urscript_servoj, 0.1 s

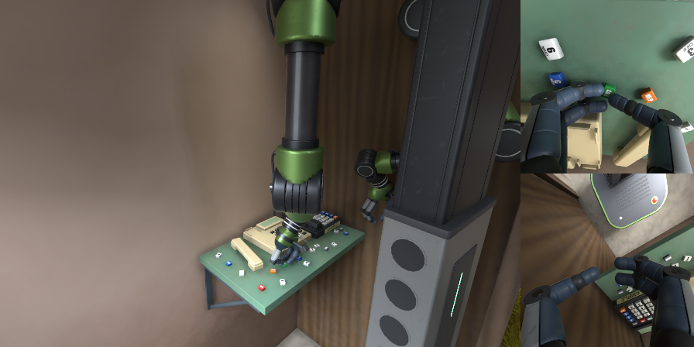R joints -18 -42 119 -31 -103 -51, 153 -255 928, 0 0 -100, 36 93 0, 18, tips 0 -18 130, 12 17 131, -12 17 130. L joints -49 -10 78 -27 -95 -29, 293 71 807, 16 -4 -99, -7 100 -6, 3, tips 0 10 129, 12 -13 131, -12 -6 129. Torso joints 826. Base. Camera -318 615 1392, 77 -56 -30, -59 -81 0
servoj([-0.3160, -0.7287, 2.0798, -0.5368, -1.8049, -0.8918]) # right
rq_move(218) # right
set_thumb([0.000, -0.018, 0.130]) # right
set_index([0.012, 0.017, 0.131]) # right
set_middle([-0.012, 0.017, 0.130]) # right
servoj([-0.8606, -0.1725, 1.3661, -0.4780, -1.6559, -0.5092]) # left
rq_move(250) # left
set_thumb([0.000, 0.010, 0.129]) # left
set_index([0.012, -0.013, 0.131]) # left
set_middle([-0.012, -0.006, 0.129]) # left
set_torso([0.826])
set_base([0.000, 0.000, 0.0000])

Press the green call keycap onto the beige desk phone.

servoj([-0.3169, -0.7291, 2.0801, -0.5365, -1.8053, -0.8909]) # right
set_thumb([0.000, -0.019, 0.130]) # right
set_middle([-0.012, 0.017, 0.131]) # right
servoj([-0.8658, -0.1971, 1.4651, -0.4874, -1.7167, -0.5542]) # left
rq_move(255) # left
set_thumb([0.000, 0.006, 0.127]) # left
set_index([0.012, -0.007, 0.128]) # left
set_middle([-0.012, -0.005, 0.129]) # left
set_base([0.000, 0.000, 0.0001])
